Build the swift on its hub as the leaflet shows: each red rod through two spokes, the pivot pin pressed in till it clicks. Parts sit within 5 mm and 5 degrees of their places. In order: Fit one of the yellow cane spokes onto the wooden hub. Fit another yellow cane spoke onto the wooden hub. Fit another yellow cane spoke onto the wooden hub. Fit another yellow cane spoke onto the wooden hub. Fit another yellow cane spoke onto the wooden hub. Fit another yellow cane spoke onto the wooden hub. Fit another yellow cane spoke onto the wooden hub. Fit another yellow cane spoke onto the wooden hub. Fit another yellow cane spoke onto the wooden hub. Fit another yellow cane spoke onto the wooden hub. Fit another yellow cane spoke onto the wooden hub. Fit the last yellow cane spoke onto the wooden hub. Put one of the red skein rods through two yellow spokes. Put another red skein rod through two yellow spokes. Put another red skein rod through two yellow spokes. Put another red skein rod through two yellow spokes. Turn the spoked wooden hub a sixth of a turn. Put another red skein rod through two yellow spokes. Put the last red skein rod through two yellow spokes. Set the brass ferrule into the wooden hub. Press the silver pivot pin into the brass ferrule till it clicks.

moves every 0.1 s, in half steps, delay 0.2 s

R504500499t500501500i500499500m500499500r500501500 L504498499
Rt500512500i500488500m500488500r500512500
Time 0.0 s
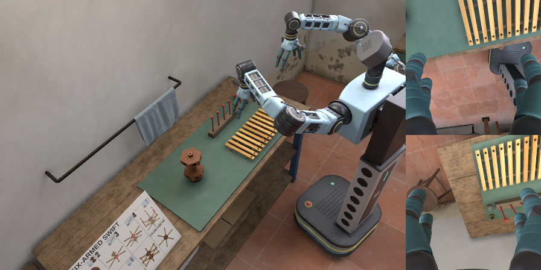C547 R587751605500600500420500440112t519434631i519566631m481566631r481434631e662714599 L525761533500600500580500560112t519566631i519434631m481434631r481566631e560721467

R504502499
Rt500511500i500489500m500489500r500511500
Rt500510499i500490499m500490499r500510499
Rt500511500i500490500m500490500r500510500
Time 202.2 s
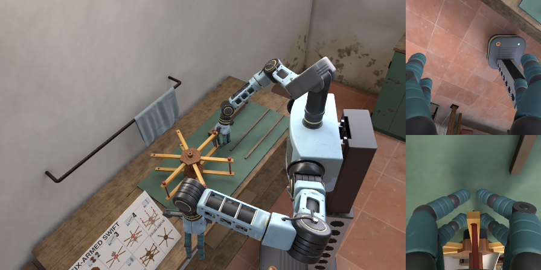C547 R488835544474591469576500435002t518490629i519509629m481515630r481485630e565742574 L472729363500600500518500598112t519566631i519434631m481434631r481566631e543689337

Rm500499501r500501501
hold
Ri500502501
R501498498m500497500r500503500
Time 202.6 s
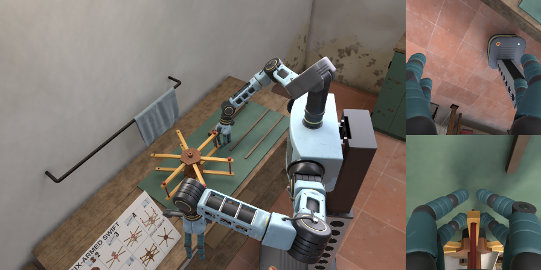C547 R489834544473591469576500435010t518486631i519512630m481516632r481484632e566741574 L473729363500600500518500598112t519566631i519434631m481434631r481566631e543689337

R500498497
Rm500496499
R500500497r500504499
R500500497m500496498r500504498
hold
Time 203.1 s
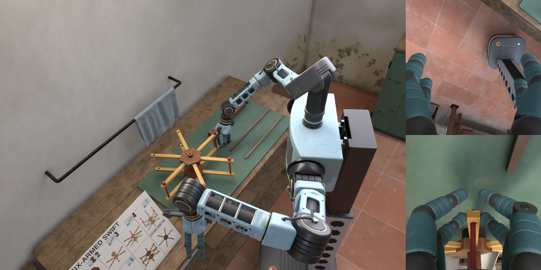C547 R489834543474591469576500435012t518486631i519514631m481516632r481484632e566741574 L473729363500600500518500598112t519566631i519434631m481434631r481566631e543689337

Rm500496498r500504498
hold
Rr500505498
Rm500495498
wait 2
Rt500491500i500509500m500505498r500495498
R501502498m500506498r500494498
Rm500507499r500493499
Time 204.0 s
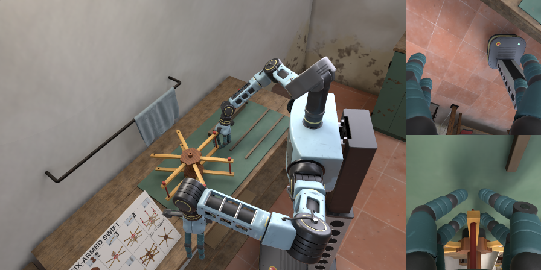C547 R488834543474591469576500435013t518485631i519514631m481515631r481485631e566742574 L473729363500600500518500598112t519566631i519434631m481434631r481566631e543689337

Rm500505501
R503498503r500497501
R509496508
R522496523r500499501
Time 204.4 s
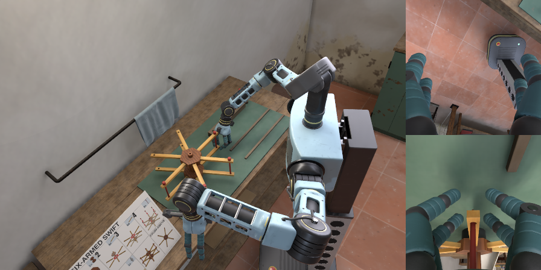C547 R488835543474591469576500435030t518477631i519523631m481522630r481478630e565742574 L473729363500600500518500598112t519566631i519434631m481434631r481566631e543689337

R535496539
R530498535
R519498521
hold
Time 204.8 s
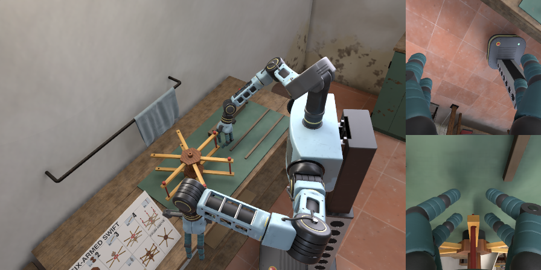C547 R492834547474591469576500435030t518477631i519523631m481523631r481477631e568741575 L472729363500600500518500598112t519566631i519434631m481434631r481566631e543689337

hold
hold
hold
R503484500504500498500
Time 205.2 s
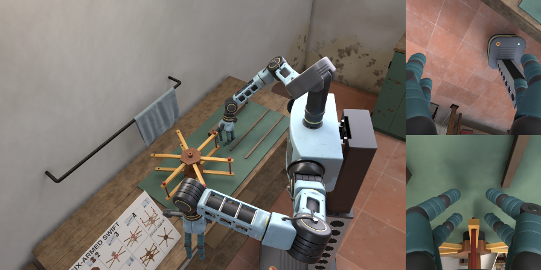C547 R493834549473591469576500435030t518477631i519523631m481523631r481477631e570740575 L472729363500600500518500598112t519566631i519434631m481434631r481566631e543689337

R503464500507500495500
R503430500513500490500
R502404501517500486500
R502384501520498482500
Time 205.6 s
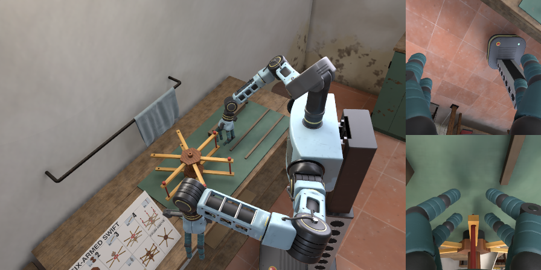C547 R493831549475592471576500435030t518477631i519523631m481523631r481477631e571739575 L473729363500600500518500598112t519566631i519434631m481434631r481566631e543689337

R502376501522500482500
R502374501524500481500
R502378501522500482500
R502398501518500484500
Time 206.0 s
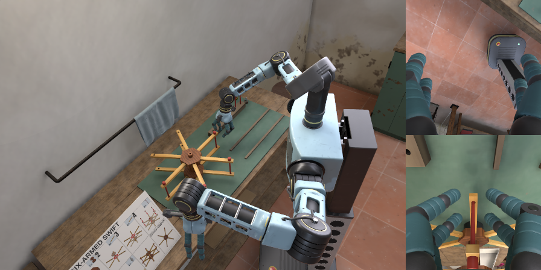C547 R494813549484597481576500435030t518477631i519523631m481523631r481477631e573734577 L473729363500600500518500598112t519566631i519434631m481434631r481566631e543689337

R503424500513500487500
R503454500
R503478500504500495500
hold
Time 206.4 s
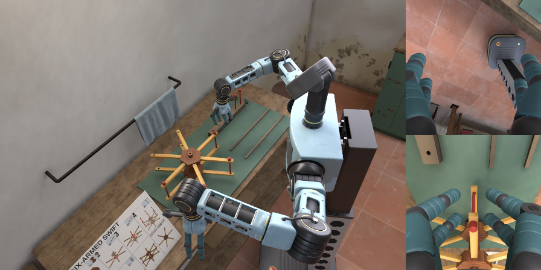C547 R494797550492599491576501435030t518477631i519523631m481523631r481477631e571731577 L473729363500600500518500598112t519566631i519434631m481434631r481566631e543689337

hold
hold
R498494496500506500500t500504500i500497500m500496500r500504500e490490500
R494490492500512500500t500504499i500495499m500495499r500505499e488492498
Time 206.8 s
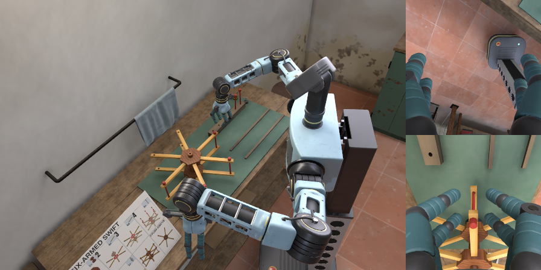C547 R494795550493599492576500435030t518477631i519523631m481523631r481477631e570730577 L473729363500600500518500598112t519566631i519434631m481434631r481566631e543689337

R483482486500524500500t500503500i500497500m500497500r500503500
R480480481501534498500t500504499i500495499m500495499r500505499
R475480477501542498500t500499500i500501500m500501500r500499500
R472484474501544498500t500499500i500500501m500501500r500500501
